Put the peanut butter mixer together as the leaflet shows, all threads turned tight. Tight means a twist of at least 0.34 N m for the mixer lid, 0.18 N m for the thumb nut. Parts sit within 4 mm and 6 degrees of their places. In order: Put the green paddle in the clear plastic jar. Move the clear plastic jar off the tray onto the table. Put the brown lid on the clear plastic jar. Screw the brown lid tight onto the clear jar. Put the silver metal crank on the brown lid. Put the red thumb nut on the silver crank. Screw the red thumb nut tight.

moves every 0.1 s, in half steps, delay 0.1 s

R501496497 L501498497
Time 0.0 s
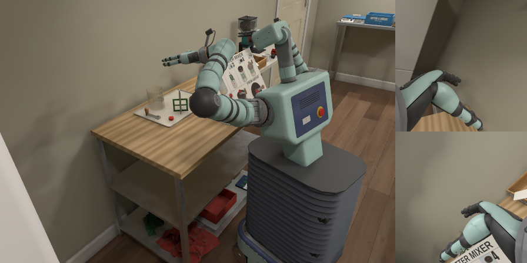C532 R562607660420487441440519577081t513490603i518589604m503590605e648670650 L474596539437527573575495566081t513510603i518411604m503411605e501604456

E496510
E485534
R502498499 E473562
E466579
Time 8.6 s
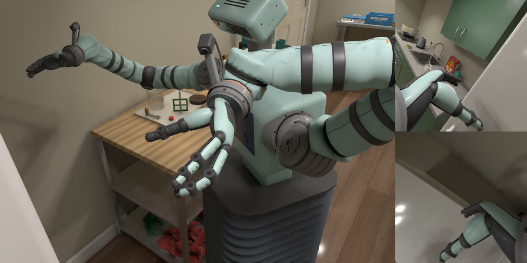C532 R398567445532487406408519466081t513490603i518589604m503590605e448613535 L486556324412527462459495591081t513510603i518411604m503411605e586541346

E365506
E348507
E338508
E336508
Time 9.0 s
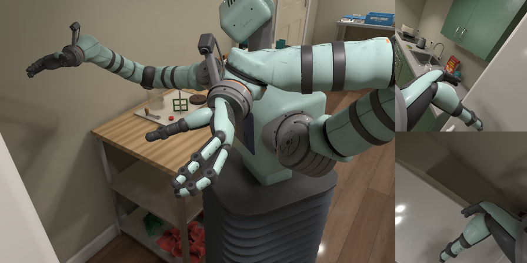C532 R398567445532487406408519466081t513490603i518589604m503590605e448613535 L486556324412527462459495591081t513510603i518411604m503411605e586541346

E342508
E355507
E375506
E402505
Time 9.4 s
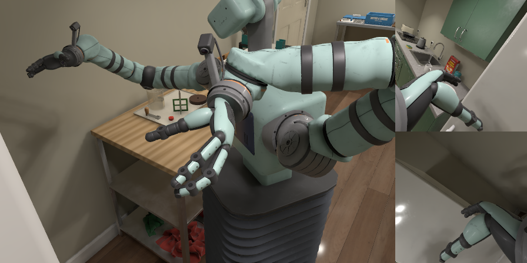C532 R398567445532487406408519466081t513490603i518589604m503590605e448613535 L486556324412527462459495591081t513510603i518411604m503411605e586541346

E433503
hold
hold
hold
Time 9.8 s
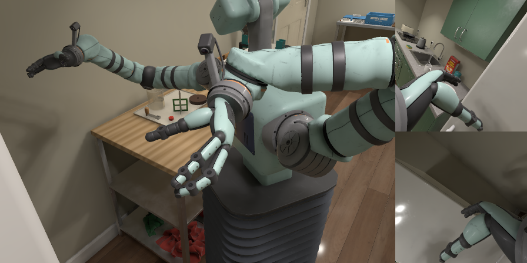C532 R398567445532487406408519466081t513490603i518589604m503590605e448613535 L486556324412527462459495591081t513510603i518411604m503411605e586541346

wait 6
Ri501500500m501500500
Ri502500500
Rm502500500
hold
hold
hold
hold
hold
R504496502496500498500
R503492508488500492500
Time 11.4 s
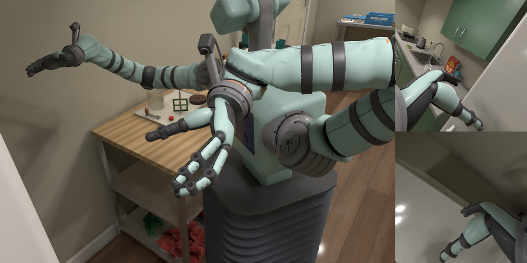C532 R398567445532487406408519466081t513490603i520589604m506590605e448613535 L486556324412527462459495591081t513510603i518411604m503411605e586541346

R502488514477502487500e507518503
R499484524468502480500e515526510
R497480539458502473500e519534511
R494480555447504468500e526544515
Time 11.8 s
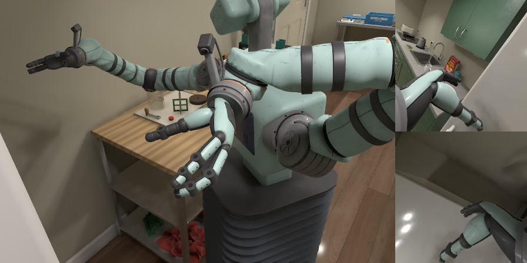C532 R397563449528465411410524463081t513490603i520589604m506590605e451619537 L486556324412527462459495591081t513510603i518411604m503411605e586541346

R489482573439506461500e534552517
R483486596429506454500e542556518
R478496625418506449500e551560523
R473512652411510446500
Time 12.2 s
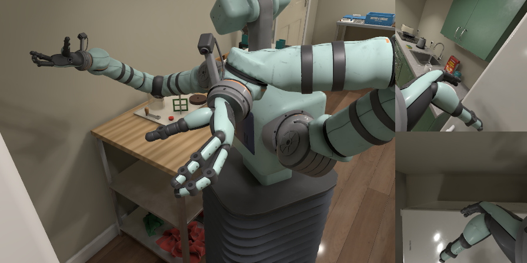C532 R393559469506421438417531453081t513490603i520589604m506590605e460630542 L486556324412527462459495591081t513510603i518411604m503411605e586541346

R477534677403514444500
R487558702395518445500
R502584721388524446500
R526612732385530449500e611542532
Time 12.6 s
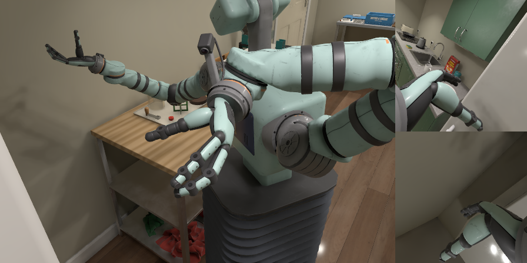C532 R387569512465407508423524441081t513490603i520589604m506590605e479642549 L486556324412527462459495591081t513510603i518411604m503411605e586542346

R543638728382532454500e616524536
R550650700384532464500e603504534
R559650668390532476500e589490532
R574640651397538488500e581478530
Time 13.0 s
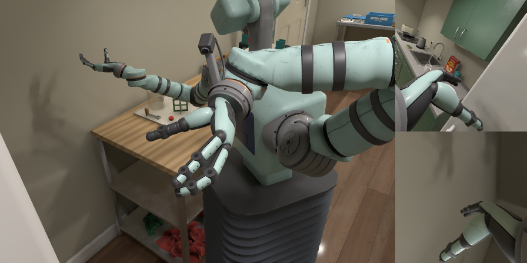C532 R395601560452461578415500448081t513490603i520589604m506590605e503644557 L486556324412527462459495591081t513510603i518411604m503411605e585541346

R594626641405548499500e577470528
R614610628413558509500e574464527
R629592615425564517500e571460523
R635570603440568524500e568456520
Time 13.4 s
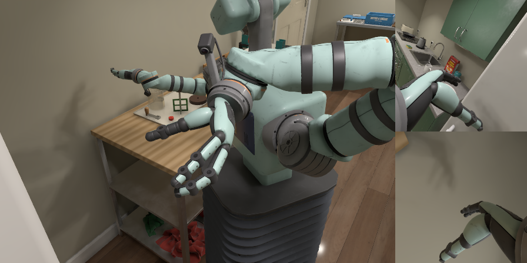C532 R418630591485523596404475491081t513490603i520589604m506590605e520636563 L486556324412527462459495591081t513510603i518411604m503411605e585541346

R638548591453570528500e561452516
R637530580465570532500e556450514
R623510562471566537500e547456509
R600494542469562551500e538478500
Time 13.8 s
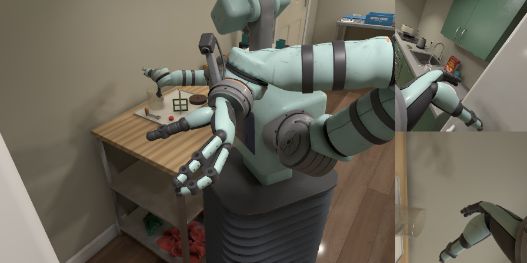C532 R445641608518552584417462541081t513490603i520589604m506590605e531627566 L486556324412527462459495591081t513510603i518411604m503411605e585541346

R576486521461556568500e529500492
R556484507459550571500e523512489
R547482500462546566500e519514489
R539482497468540558500e519512489
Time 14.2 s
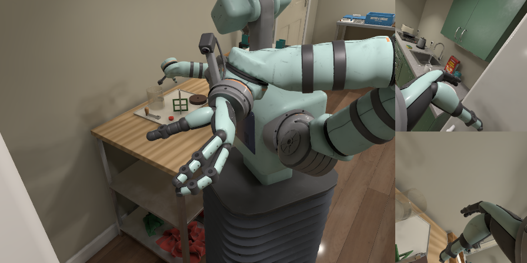C532 R463640613517581556464452580081t513490603i520589604m506590605e538625565 L486556324412527462459495591081t513510603i518411604m503411605e585541346

R533482496475534548500e516510490
R529484496481528540500e513508491
R521488497486522529500e510506494
R515490496490514520500e504504495
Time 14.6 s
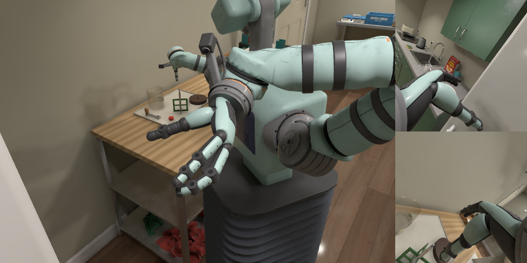C532 R471637612493593535506465594081t513490603i520589604m506590605e543628562 L486556324412527462459495591081t513510603i518411604m503411605e585541346

R508492497495508511500e504504497
hold
hold
hold
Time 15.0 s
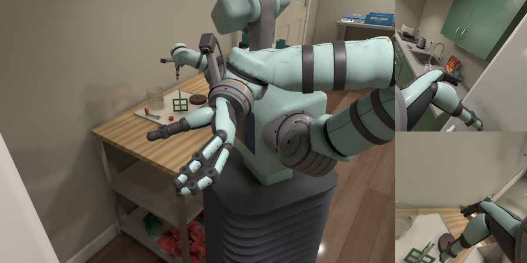C532 R472636612488594532514469594081t513490603i520589604m506590605e543628562 L486556324412527462459495591081t513510603i518411604m503411605e585541346

hold
R501496498
R500494496
hold
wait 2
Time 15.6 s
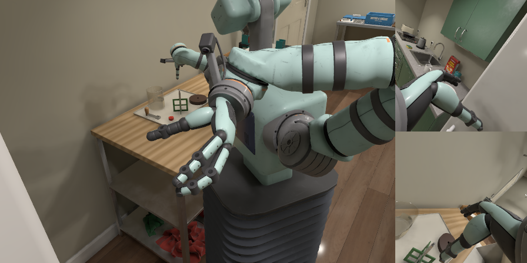C532 R472636611488594532513469594081t513490603i520589604m506590605e543628562 L486556324412527462459495591081t513510603i518411604m503411605e585541346

R497512507491500496500t500505501i500492501m500494500
R494530517479500492500t500511501i500486501m500489500
R491550529468500489500t500512501i500487501m500488500
R487566536460500485500t500512500i500489500m500488500
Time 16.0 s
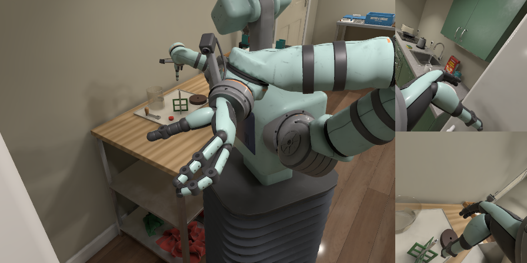C532 R471643615494598518512483598066t513499605i520576606m506580605e539628564 L486556324412527462459495591081t513510603i518411604m503411605e585541346

R489566528466500488500t500511500i500489500m500488500
R492556516479500492500t500512500i500490500m500488500
R498536508490500497500t500512500i500489500m500488500
R500522500t500511500i500495500m500492500
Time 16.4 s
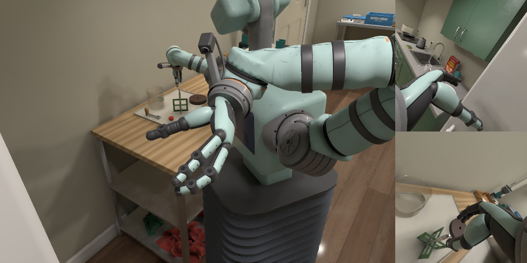C532 R469656619500600500512500599039t513513605i520564606m505565605e533629565 L486556325412527462459495591081t513510603i518411604m503411605e585541346

R502512496t500503500i500495500m500495500
R501506498t500503500m500496500
Ri500497499m500498499
R501498498t500510498i500494499m500495499
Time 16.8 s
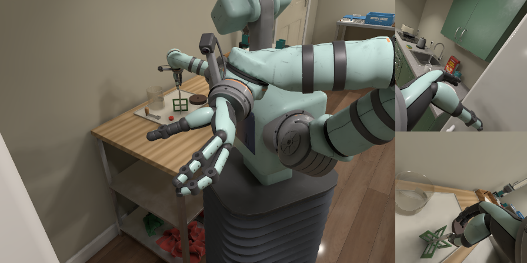C532 R469658619500600500512500599028t513518605i520559605m505559605e533630564 L486556324412527462459495591081t513510603i518411604m503411605e585541346

Rt500502500i500499500m500499500
Ri500501500
hold
Rm500501500
Ri500501500
hold
R501500498
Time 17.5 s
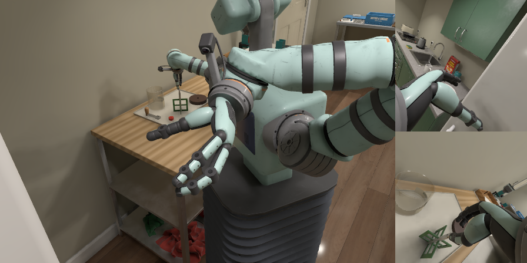C532 R469659619500600500512500599025t513520605i520558605m506558605e533630564 L486556324412527462459495591081t513510603i518411604m503411605e585541346

R503514493
R505530489
R505540489
R503544493
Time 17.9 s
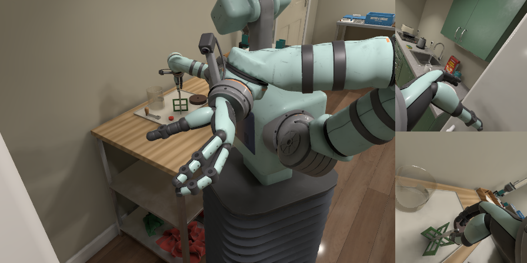C532 R470664617500600500512500599025t513520605i520558605m506558605e534632563 L486556324412527462459495591081t513510603i518411604m503411605e585541346

R502538496
R501526498501500498500
R501514498
R501506498
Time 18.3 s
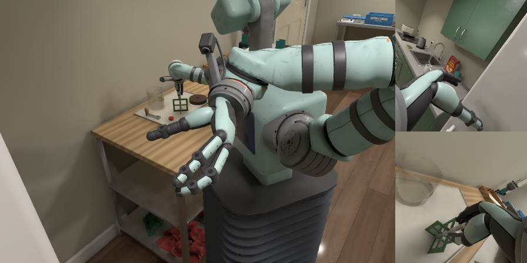C532 R470672617501600500512500599025t513520605i520558605m506558605e535635561 L486556324412527462459495591081t513510603i518411604m503411605e585541346

R501502498
hold
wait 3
Rt500506500i500496500m500495500
hold
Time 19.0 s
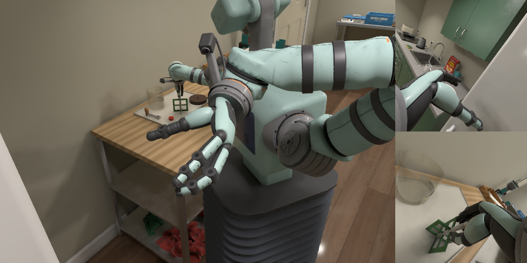C532 R470673617501600500512500599024t513521605i520558605m505558605e535636561 L486556324412527462459495591081t513510603i518411604m503411605e585541346

Ri500496500m500495500
Rt500505500i500496500m500495500
Rt500505500i500496500m500495500
Rt500505500i500496500m500495500
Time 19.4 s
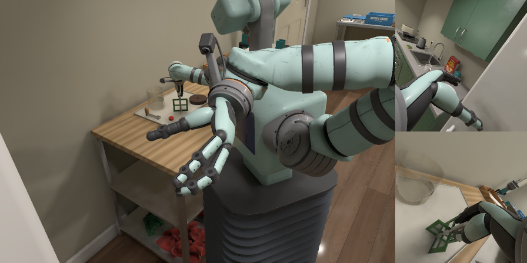C532 R470673617501600500512500599013t513527605i520553605m506552605e535636561 L486556324412527462459495591081t513510603i518411604m503411605e585541346

Rt500505500i500496500m500495500
Rt500506500i500496500m500495500
Rt500503500i500495500m500495500
Rt500503499i500499500m500499500
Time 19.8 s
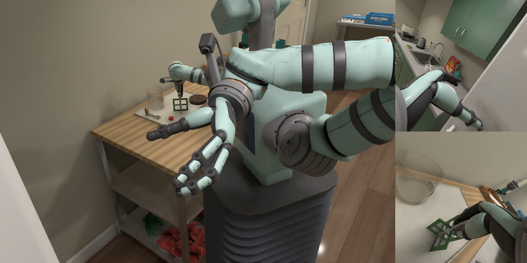C532 R471673617501600500512500599003t513531605i520549606m506546606e535636561 L486556324412527462459495591081t513510603i518411604m503411605e585541346

Rt500507497i499498499m500498498
hold
R499486497t501508498i499496499m500497499
R499468497e503484508
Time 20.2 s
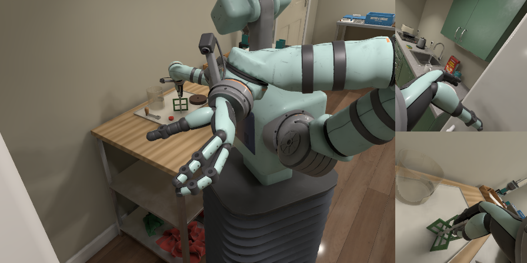C532 R470672617501600500512500599002t513533605i520550606m506546605e535636561 L486556324412527462459495591081t513510603i518411604m503411605e585541346

R501444498
R503418499
R501402498i499494498
R501398498
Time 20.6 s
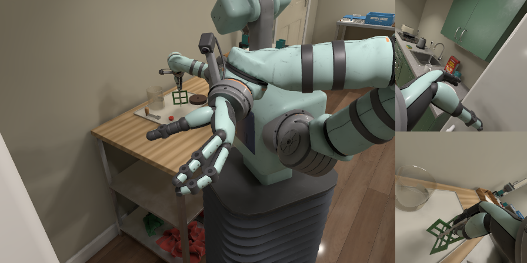C532 R471656617500600500512500599002t513533605i520550606m506545605e535629564 L486556324412527462459495591081t513510603i518411604m503411605e585541346

R490400502502500501500
R477404507505500504500
R452426517507500508500
R424460528512500512500
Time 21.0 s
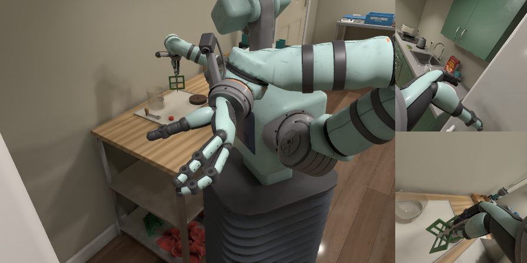C532 R465637619497600503512498599002t513533605i520549606m506545605e529620569 L486556324412527462459495591081t513510603i518411604m503411605e585541346

R406486534515500516500
R400498536518500518500
R408502533516500517500
R427504527514500513500
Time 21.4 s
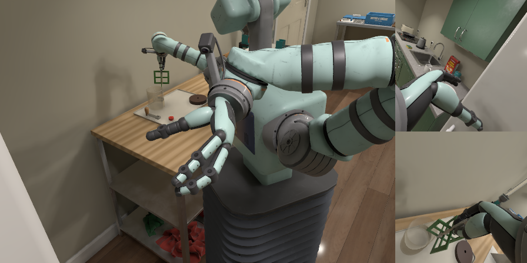C532 R446636626487598512513490599002t513533605i520549606m506545605e517619571 L486556325412527462459495591081t513510603i518411604m503411605e585541346

R452506517511500510500
R474512508507498508500
R490514502
R498510499
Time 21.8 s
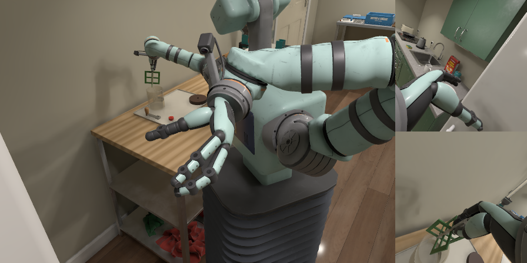C532 R436639630481596518513485598002t513533605i520549606m506545605e509619570 L486556324412527462459495591081t513510603i518411604m503411605e585541346

R501504498
R501500498
hold
hold
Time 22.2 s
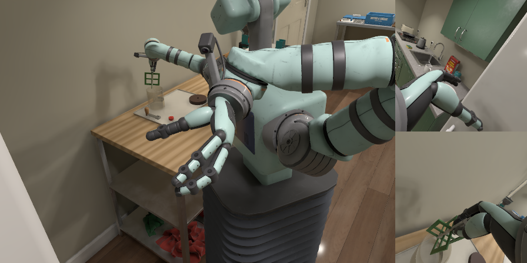C532 R436641630481596518513484598002t513533605i520549606m506545605e509619570 L486556324412527462459495591081t513510603i518411604m503411605e585541346

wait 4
R503494499
hold
hold
hold
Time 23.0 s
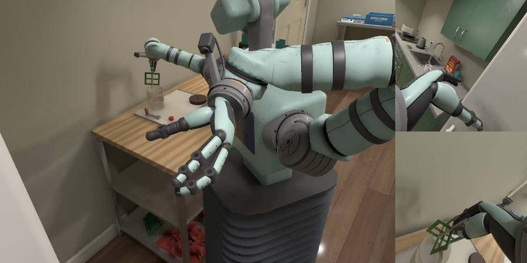C532 R436640630481596518513484598002t513533605i520549606m506545605e509619570 L486556324412527462459495591081t513510603i518411604m503411605e585541346

R511506492
R519518485e522510500
R516522485
R510520489
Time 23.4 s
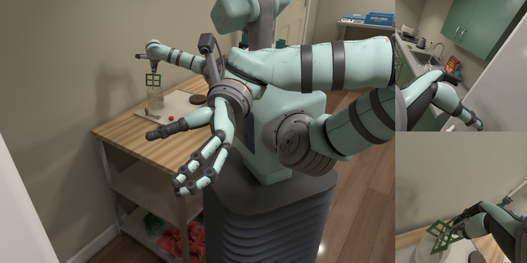C532 R438643629481596518513484598002t513533605i520549606m506545605e512620570 L486556324412527462459495591081t513510603i518411604m503411605e585541346

R511512492
R511506490498500499500
R504508495495500496500
R496514503493500492500
